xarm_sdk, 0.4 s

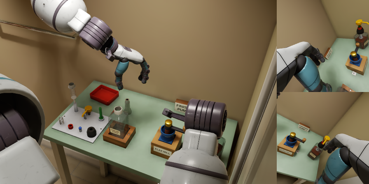R 484 -479 255, 0 0 -100, 100 0 0, 119, tips 21 -14 152, 30 130 154, 6 130 155. L 596 -126 286, 0 -1 -100, -91 42 -1, 76, tips 22 -10 153, 34 -106 155, 9 -106 154. Camera -100 -635 918, 65 44 -62, 57 -82 0
right.set_servo_cartesian([484.1, -479.0, 254.7, -180.0, 0.0, 90.0])
right.set_gripper_position(850)
right.move_thumb(21.2, -13.5, 151.9)
right.move_index(30.0, 129.5, 153.6)
right.move_middle(5.7, 130.2, 154.5)
left.set_servo_cartesian([595.7, -125.9, 286.5, -179.7, -0.2, -114.8])
left.set_gripper_position(541)
left.move_thumb(21.6, -9.6, 153.2)
left.move_index(33.7, -106.0, 154.8)
left.move_middle(8.8, -105.7, 154.5)

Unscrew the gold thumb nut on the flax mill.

right.set_servo_cartesian([484.1, -478.8, 254.7, -180.0, 0.0, 90.0])
left.set_servo_cartesian([595.8, -126.1, 285.8, -179.8, -0.1, -114.6])
left.set_gripper_position(344)
left.move_thumb(21.6, -25.6, 153.2)
left.move_index(33.7, -94.0, 154.8)
left.move_middle(8.8, -93.9, 154.5)
